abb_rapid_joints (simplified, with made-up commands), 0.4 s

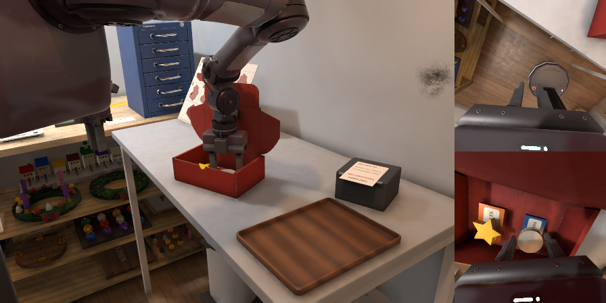R joints 83 11 -114 74 -63 0 134, 499 -42 34, 0 1 -100, 34 -94 -1, 58. L joints 91 72 -111 130 -74 -13 147, 325 268 120, 0 0 -100, 0 -100 0, 25. Torso joints 871. Base. Camera -201 -569 441, 75 56 -36, 58 -81 -5
T_ROB_R: MoveAbsJ [82.9,11.2,-114.1,73.7,-63.2,0.3,134.5], v10, fine, tool0;
T_ROB_R: g_MoveTo 58.3;
T_ROB_L: MoveAbsJ [90.8,71.5,-111.4,130.3,-73.6,-13.5,146.7], v10, fine, tool0;
T_ROB_L: g_MoveTo 25.3;
Set_torso [870.6];
Set_base [0.0,0.0,0.0];

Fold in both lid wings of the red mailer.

T_ROB_R: MoveAbsJ [87.9,13.9,-110.9,79.6,-68.1,1.8,136.4], v150, fine, tool0;
T_ROB_L: MoveAbsJ [99.1,65.0,-111.5,127.0,-76.8,-5.1,119.9], v150, fine, tool0;
T_ROB_L: g_MoveTo 40.3;
Set_torso [868.2];
Set_base [0.1,-0.1,0.0];
